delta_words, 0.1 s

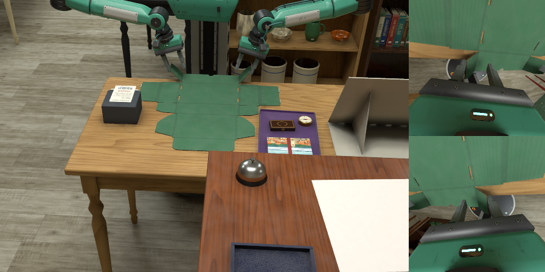R -108 892 1716, 30 95 -3, -95 30 6, 50. L 162 892 1698, -30 96 1, -95 -30 5, 50. Base. Camera 954, 0 58 81, 100 0 0

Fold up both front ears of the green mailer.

R right 24 up 15 near 1 tipright 4 close 1 L left 24 up 14 away 3 tipaway 1 tipleft 4 close 1 B500500500
